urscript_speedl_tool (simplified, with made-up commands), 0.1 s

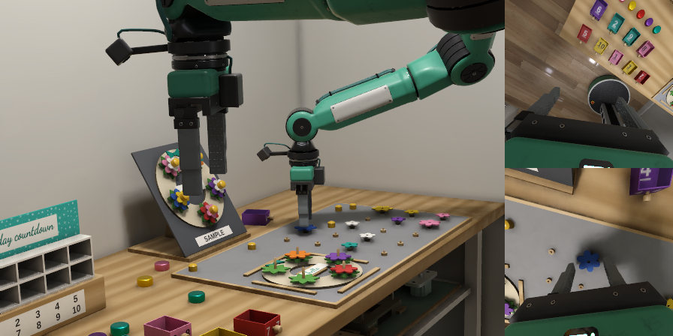R 100 440 1745, 1 100 0, 18 0 98, 55. L -60 173 912, 0 100 0, 19 0 98, 110. Base. Camera 483, -1 18 98, 100 4 0

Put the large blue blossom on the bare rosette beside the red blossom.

right: speedl(in_tool([0.003, 0.001, 0.037, 0.00, 0.00, 0.00]), a=5)
right: rq_move(127)
left: speedl(in_tool([0.000, 0.000, 0.000, 0.00, 0.00, 0.00]), a=5)
left: rq_move(0)
set_base([0.000, 0.000, 0.00])
